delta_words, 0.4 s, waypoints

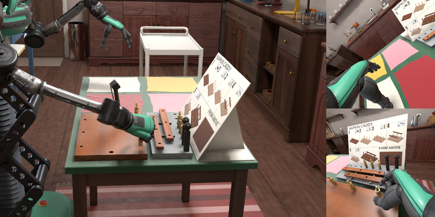R -55 572 1331, -8 71 70, 99 1 11, 20, tips 15 23 124, 15 71 126, 6 43 74, -10 41 66, -22 39 60. L -198 416 1936, 1 100 0, -99 1 -12, 96, tips 15 12 123, 21 -106 124, 4 -106 125, -13 -107 122, -28 -104 102. Base. Camera 1406, 1 34 94, 100 -3 0

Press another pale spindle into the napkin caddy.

R right 12 up 51 away 5 tipnear 2 open 1t500500500i500499500m500500500l500500500 L right 0 tipaway 0 B500500500
